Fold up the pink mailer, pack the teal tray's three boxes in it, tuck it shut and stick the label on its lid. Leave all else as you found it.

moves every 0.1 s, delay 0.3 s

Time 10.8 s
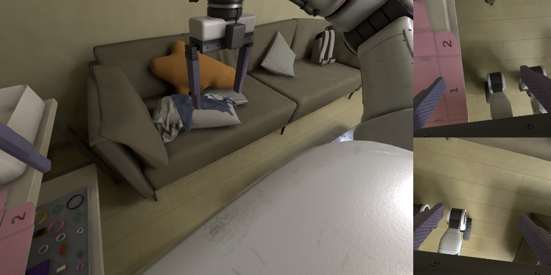C548 R508555336500600500582500557128e576513332 L416555271500600500582500557128e384508203 E465548

R499500500 B500500456
B500500461
B500500467
B500500473
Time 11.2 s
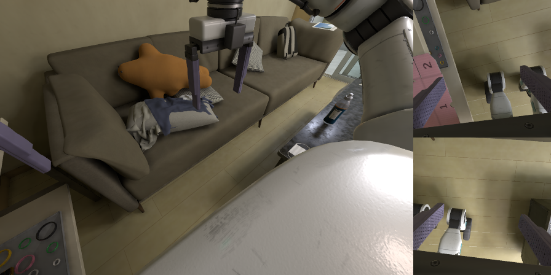C548 R508555336500600500582500557128e579513330 L416555271500600500582500557128e384508206 E465548

B500500478
B500500484
R499500500500499500500 L499500499500499500500 B500500490
hold
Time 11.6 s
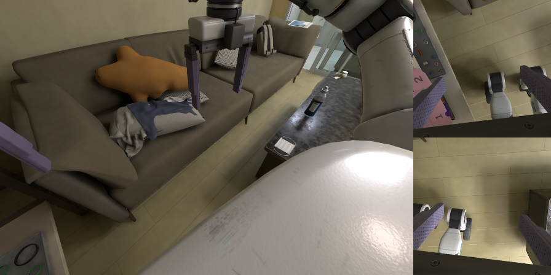C548 R508555336500600500582500557128e578513331 L416555271500600500582500557128e384508205 E465548

B506500499
B518500500
B531500499
B542500499
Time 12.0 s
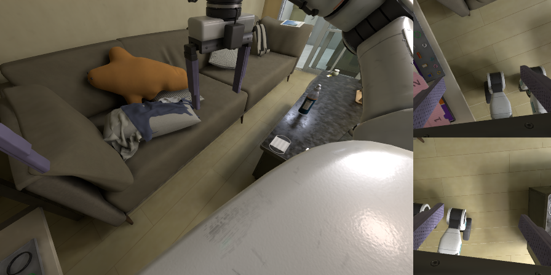C548 R507555336500600500582500558128e578513331 L416555271500600500582500558128e384508206 E465548

B551500499
B557500499
B561500498
B560500498
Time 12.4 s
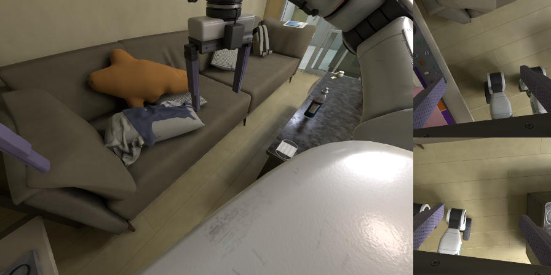C548 R507555336499600500582500558128e580513328 L416555271500600500582500558128e385508204 E465548

B557500499
B550500499
B541500499
B530500499
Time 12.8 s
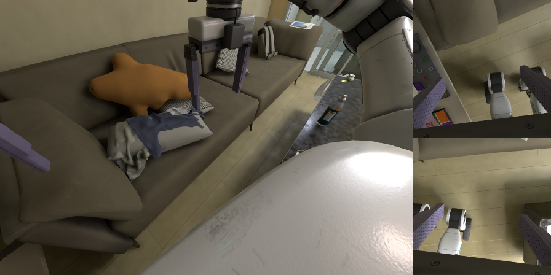C548 R508555336500600500582500558128e578513330 L416555271500600500582500558128e384508206 E465548

B518500499
B506500500
B500500504
B499500510
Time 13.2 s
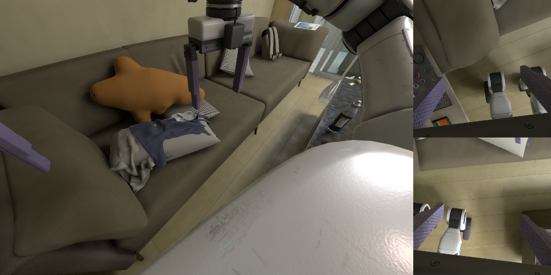C548 R508555336500600500582500558128e579513329 L416555271500600499582500558128e384508205 E465548

B500500516
B500500522
L500500499 B500500528
B500500533
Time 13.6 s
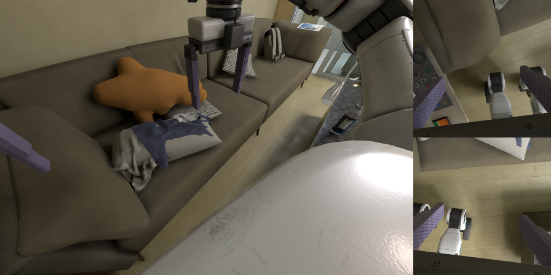C548 R508555336500600500582500558128e579513330 L416555271500600500582500558128e384508207 E465548

R499500500 B501500538
B501500543
B500500549
B500500554
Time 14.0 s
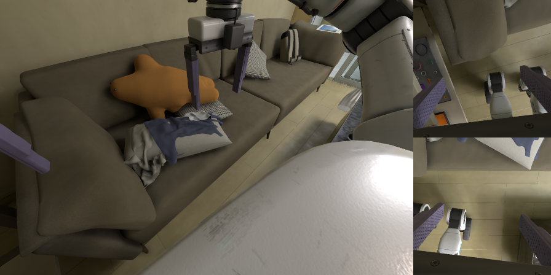C548 R507555336500600500582500558128e580513330 L416555271500600500582500558128e383508208 E465548

B500500558
R499500500 B500500562
B500500566
L499500499 B500500569
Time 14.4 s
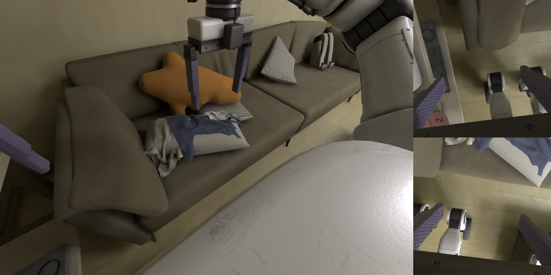C548 R507555336500600500582500558128e581513329 L416555271500600500582500558128e383508209 E465548

B500500572
B500500575
B500500578
B500500580
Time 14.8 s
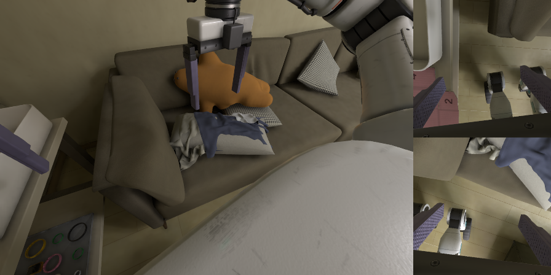C548 R507555335500600500582500558128e581513329 L415555270500600500582500558128e383508209 E465548

B500500581
B500500582
B500500582
B500500583
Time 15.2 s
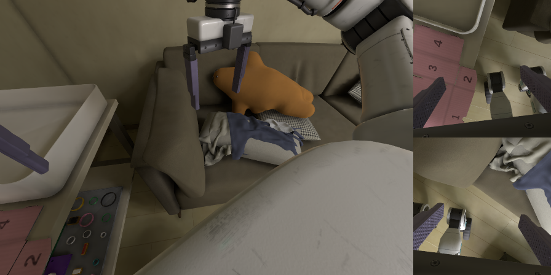C548 R507555336500600500582500558128e582513328 L415555270500600500582500558128e383508210 E465548

B500500583
B500500582
B500500581
B500500579
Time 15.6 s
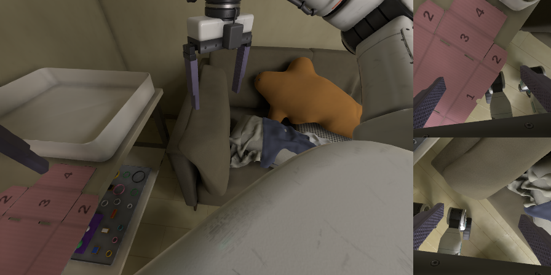C548 R507555336500600500582500558128e582513328 L415555270500600500582500558128e383508210 E465548

B500500577
B500500575
B500500573
B500500570
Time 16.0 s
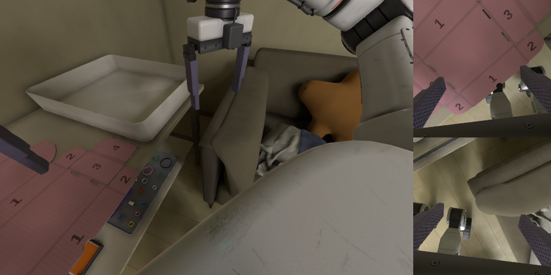C548 R507555336500600500582500558128e578513331 L415555270500600500582500558128e384508205 E465548

B500500566
B500500562
B500500558
B500500553
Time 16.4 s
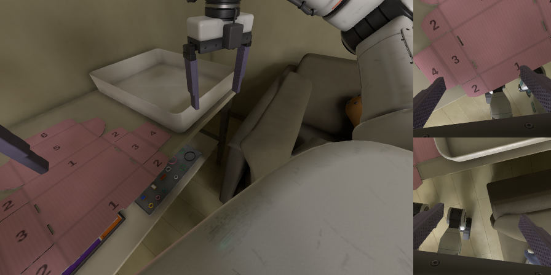C548 R507555336500600500582500558128e578513331 L415555270500600500582500558128e384508205 E465548

B500500548
B500500544
R501500500 L501500501 B500500539
B500500533
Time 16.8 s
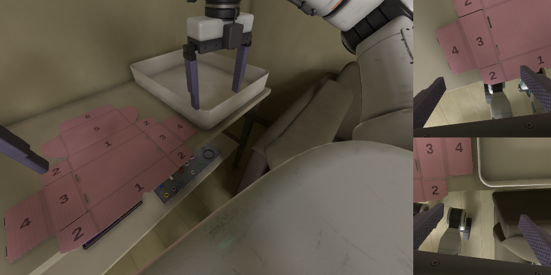C548 R507555336500600500582500558128e578513331 L415555270500600500582500558128e384508206 E465548

B500500527
B500500522
B500500516
R501500500 B500500510
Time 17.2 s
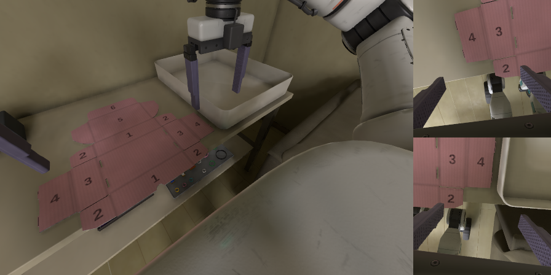C548 R507555336500600500582500558128e579513330 L416555271500600500582500558128e383508207 E465548

hold
hold
hold
hold
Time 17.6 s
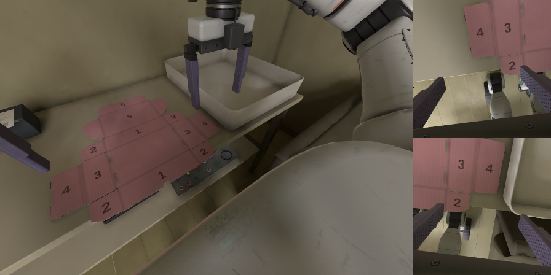C548 R508555336500600500582500558128e578513331 L416555271500600500582500558128e384508206 E465548

E501500
E516498
E544495
E577491
E605488
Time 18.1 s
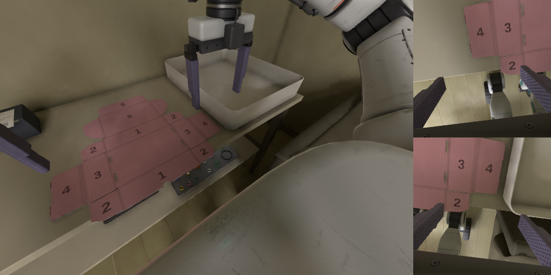C548 R508555335500600500582500558128e578513331 L416555271500600500582500558128e384508206 E465548

E618486
E615486
E595489
E562493
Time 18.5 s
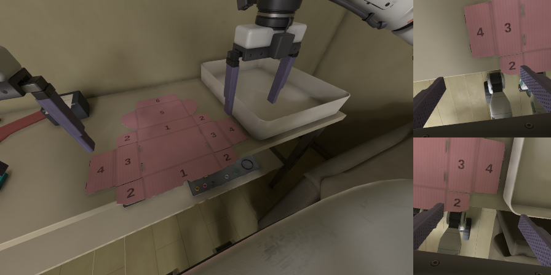C546 R536556329500600500594500533128e603514305 L430556292500600500594500533128e382508239 E481546

hold
hold
hold
hold
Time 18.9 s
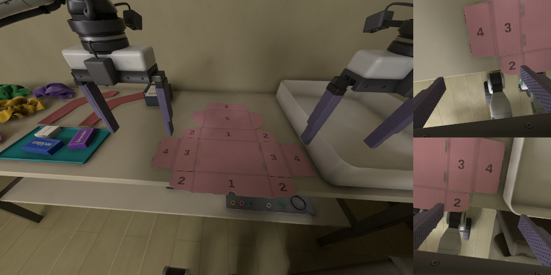C543 R576557304500600500599500490128e626515254 L464557316500600500599500490128e397510288 E506543

hold
hold
R481511512 L498519496500500500460
R462521524 L495539492500500500460
R455525528 L493546492500499500460
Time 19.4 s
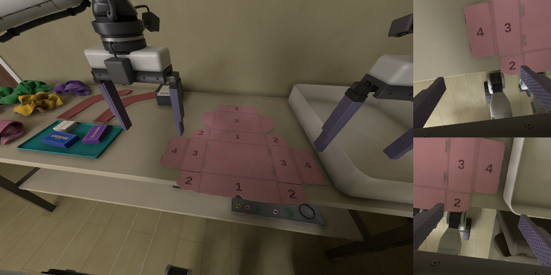C543 R579557301500600500599500486128e627515248 L467557317500600500599500486128e400510292 E509543

R457525528500499499500 L495544491
R457525528e469499535 L496544491e488517497
R456525528 L495544492500499499500e489517496
R456524528 L497538494e493515498
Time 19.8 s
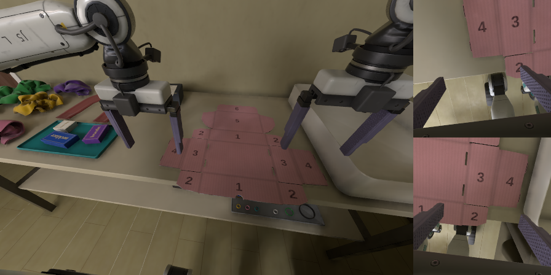C543 R563566310501600500599499486128e619515260 L465573314499600500599501486128e396516292 E509543

R457525528501500500500 L499530497500500500460
R459528527 L500516499500500500460
R463532524 L500505499500500500460
R477533515 L500500500500500500460
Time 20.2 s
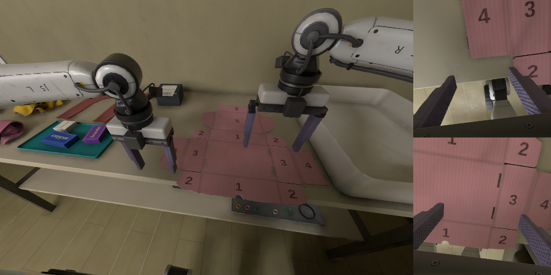C543 R544577322501600499599498487128e604515275 L464591311500600500599500487080e391524291 E509543

R491531506 L500499500500500500468
R498524502 L501499500
R499516500
R500509500
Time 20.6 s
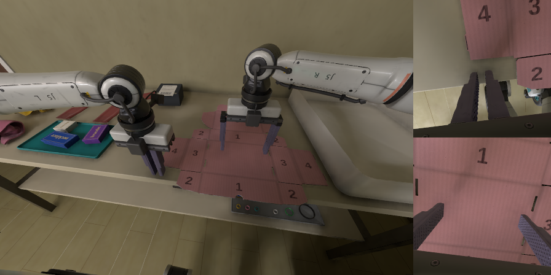C543 R531591330502600499599498487128e590522285 L464594311500600500599500487003e391525291 E509543

R501508500
R501508500
hold
hold
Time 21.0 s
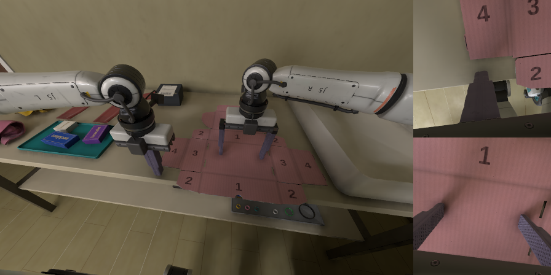C543 R530596331500600500599500487127e590525286 L464594311500600500599500487000e391525292 E509543

hold
hold
L500501501
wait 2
L500500501
hold
R500508500
R495508501
R488508502
R481508503
R478508502
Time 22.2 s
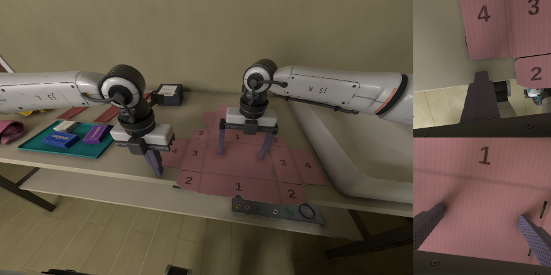C543 R530596331500600500599500487127e590525286 L464594311500600500599500487000e391525292 E509543

R480508501
R483508501
R489510501
R495512500
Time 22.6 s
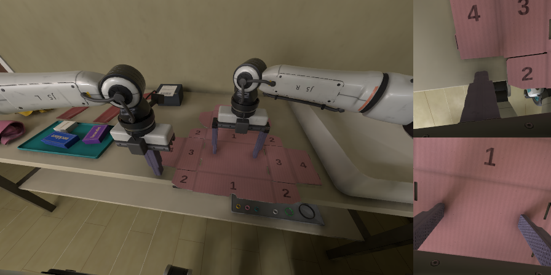C543 R524596332500600500599500487127e584526288 L464594311500600500599500487000e391525292 E509543

hold
R499513499
hold
hold
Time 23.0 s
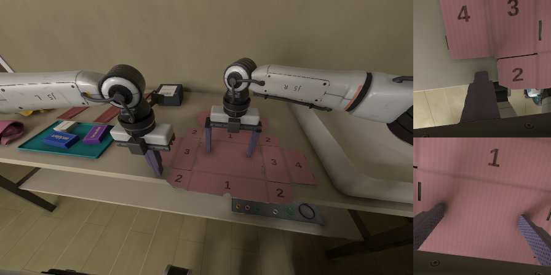C543 R519596333500600501599500487127e581526290 L464594311500600500599500487000e391525292 E509543

L506500502500501500500
L511500503500502500500
L509505502
L504510501
L502509501
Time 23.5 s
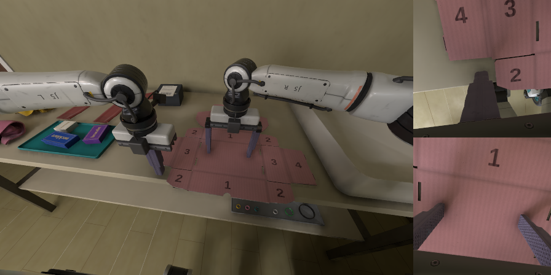C543 R519596333500600501599500487127e581526290 L466593311500600500599500486000e394525294 E509543

L503505501
L505502500
L506500500
L505497500
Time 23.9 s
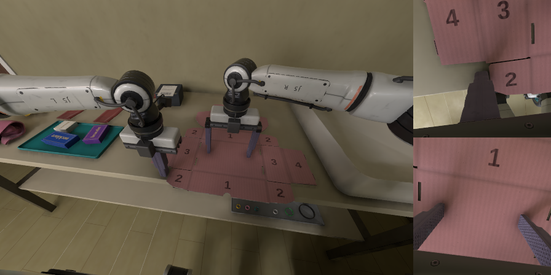C543 R519596333500600501599500487127e581526290 L468596311500600500599500485000e395526295 E509543

L506492500
L508485500
R499513499499500498500 L511480500
L517477499
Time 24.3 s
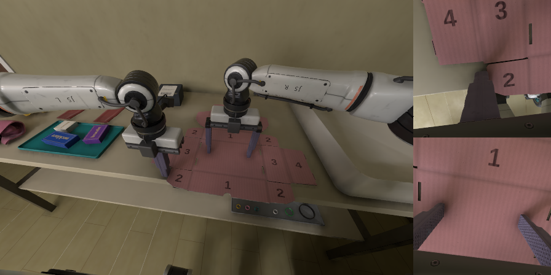C543 R520596333500600501599500487127e581526289 L469596311498600501599502486000e396526296 E509543

L524478498500500497500e515486506
L534487497499500493500e513490506
L542499495498500489500e513501508
L546512495498501488500
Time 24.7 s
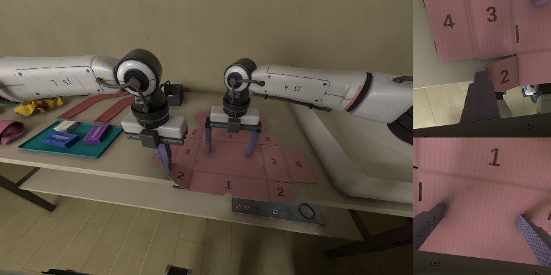C543 R519596333500600501599500487126e581526290 L473586310498600500599502486000e400522297 E509543

L541514496499500489500
L533516496499500492500
L525520497
L516519498500500498500
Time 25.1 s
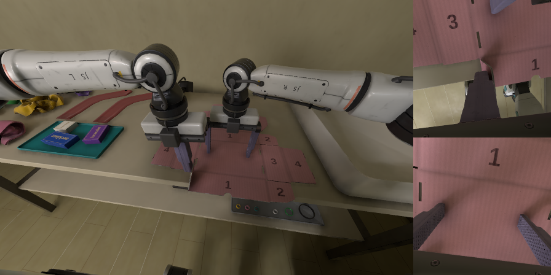C543 R519596333500600501599500487126e580526290 L492587308513599498598487486000e408522302 E509543

L508516499
L503510501
L499502501
L491484502
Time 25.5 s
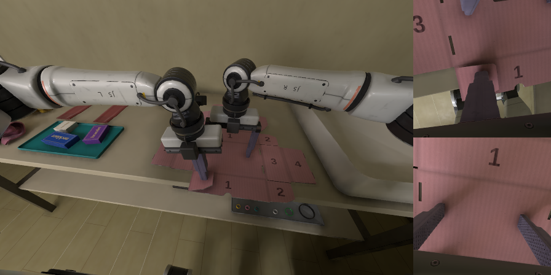C543 R519596333500600501599500487126e580526290 L499594307517599498598483486000e413526304 E509543

L480465504500500501500e485481490
L473457506500500505500
L469460508500500508500
L461475514501500509500
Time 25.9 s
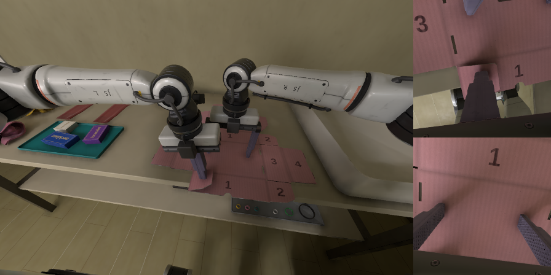C543 R519596333500600501599500487126e580526290 L497589307517599498597483486000e411525304 E509543

L455492521501500509500
L464504532500500507500
L478510542500500505500e498504500
L490514548e509504506
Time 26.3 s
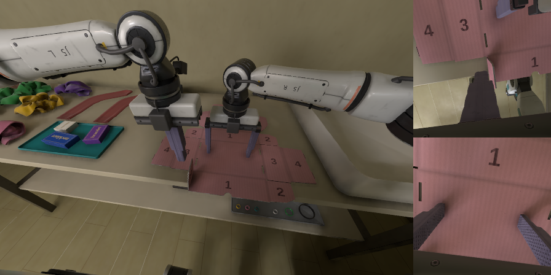C543 R519596333500600501599500487126e580526290 L481575312506600500599494485000e405517299 E509543

L499515551
L502516552
L503517552
L503517552
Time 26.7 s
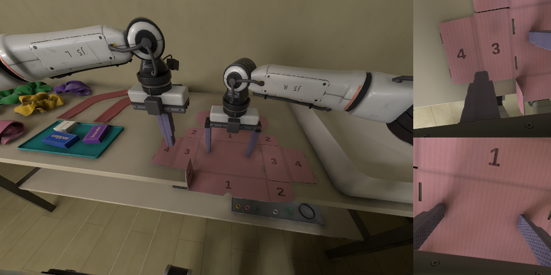C543 R519596333500600501599500487126e581526290 L473579330500600499599500486000e404519299 E509543

L503517550
L503521538
L503524525
L502517513
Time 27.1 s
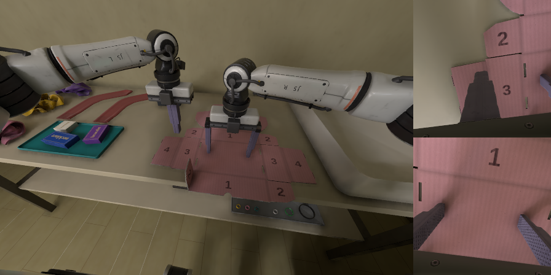C543 R519596333500600501599500487126e580526290 L473586352500600499599500485000e414523304 E509543

L502507505
hold
hold
hold
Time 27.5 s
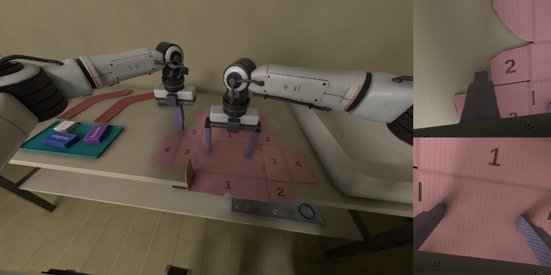C543 R519596333500600501599500487126e581526290 L474593361500600499599500485000e422528308 E509543

hold
hold
L500502501
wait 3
L500506501500499500500
L500511500
L501510500
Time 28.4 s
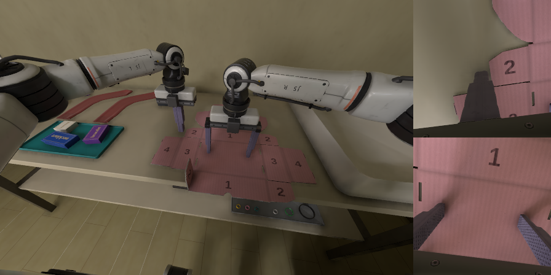C543 R519596333500600501599500487126e581526290 L475593361500600500599500485000e422528308 E509543

L503506501
L506503500
L507501500
L505497500
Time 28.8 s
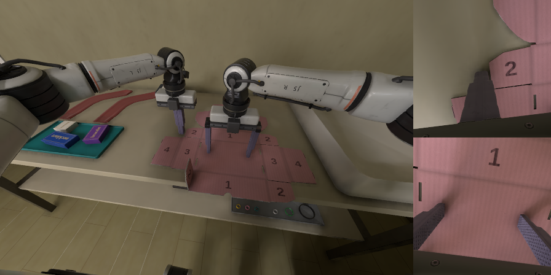C543 R519596333500600501599500487126e581526290 L475596361500600500599500486000e421529308 E509543

L506492500
L508485500
L511480499
L518477498
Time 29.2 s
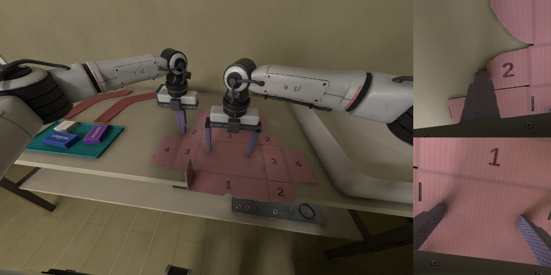C543 R519596333500600501599500487126e581526290 L476596361499600500599501487000e423529308 E509543

L525478497500500498500
L535487496499500493500
L543500495498501489500e513501502
L543510495498500489500
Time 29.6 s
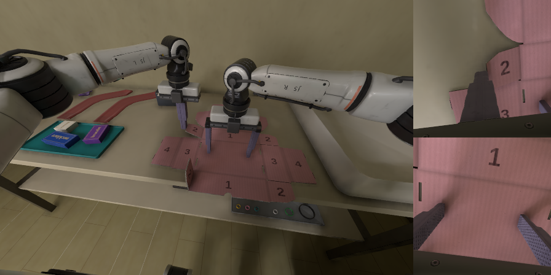C543 R519596333500600501599500487126e581526290 L480586360498600501599502487000e428524308 E509543

L540511496499500490500
L533517497499500493500
R502510499499500498460 L525521498499500496500
R511495500499500498460 L516520498
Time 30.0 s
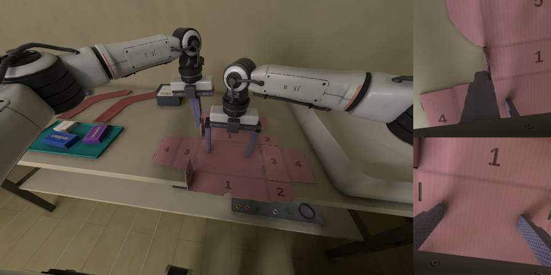C543 R519596333500600501599500487126e580526290 L495585358510599499599490487000e432525309 E509543

R523479502499500498460 L508517499500500499500
R537475505500500500460 L504510500
R548485507500500500460e531491486 L500502500
R553493509500500500460 L491485501
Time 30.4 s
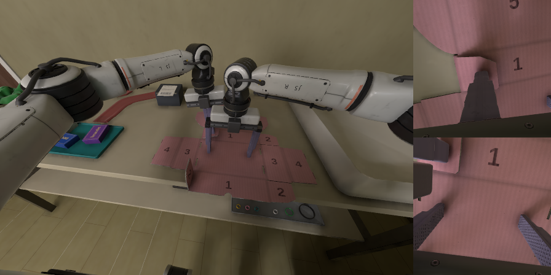C543 R522594332501600500599499487128e583524288 L507594356517599497598483487000e438530309 E509543

R552493510500500500460 L481465502500500502540
R552492509500500500460 L481455498501500505540
R552494510500500500460 L489459489501500507540
R550501515500500500460 L506474475501500508540
